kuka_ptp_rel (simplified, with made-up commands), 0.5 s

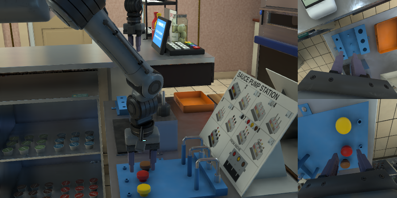R joints 68 65 -118 100 -38 -8 30, 338 -364 52, 0 17 -99, -100 1 0, 52. L joints 113 65 -130 112 -69 2 14, 416 384 275, 0 0 -100, 86 -51 0, 26. Torso joints 580. Base. Camera 217 -1286 561, 15 94 -31, 99 -16 -2

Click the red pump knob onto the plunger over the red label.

R: PTP_REL {A1 -2.77, A2 -2.81, A3 0.02, A4 -3.66, A5 2.51, A6 0.41, A7 -0.45}
L: PTP_REL {A1 -0.04, A2 0.00, A3 0.00, A4 0.08, A5 0.03, A6 -0.03, A7 0.07}
